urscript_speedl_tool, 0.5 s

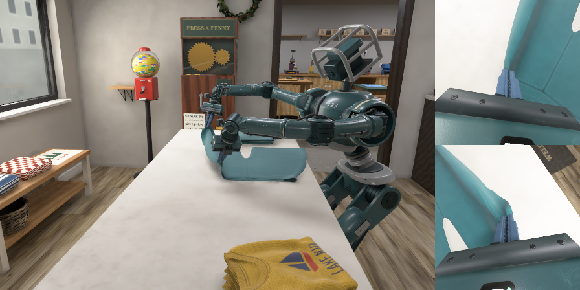R -52 367 1673, -29 82 -49, -91 -9 40, 3. L 14 417 1268, -23 82 52, 95 9 29, 3. Base. Camera 1296, 0 27 96, 100 0 0

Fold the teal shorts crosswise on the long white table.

speedl(in_tool([0.041, -0.087, -0.125, 0.04, 0.14, -0.20]), a=5) # right
rq_move(253) # right
speedl(in_tool([0.023, 0.049, -0.071, -0.05, 0.13, 0.20]), a=5) # left
rq_move(253) # left
set_base([0.000, 0.000, 0.000])
